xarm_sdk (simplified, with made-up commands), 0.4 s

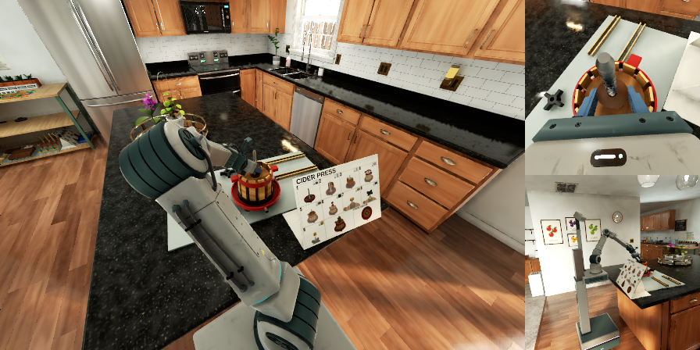R 574 -196 194, 29 -64 -71, -91 -41 -1, 53. Base. Head -31 41. Camera -4 106 718, 65 -39 -66, -51 -86 0
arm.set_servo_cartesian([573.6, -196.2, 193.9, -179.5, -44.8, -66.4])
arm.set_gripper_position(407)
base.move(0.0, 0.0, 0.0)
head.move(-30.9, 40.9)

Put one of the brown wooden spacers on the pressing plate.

arm.set_servo_cartesian([573.6, -196.1, 193.8, -179.5, -44.7, -66.3])
arm.set_gripper_position(330)
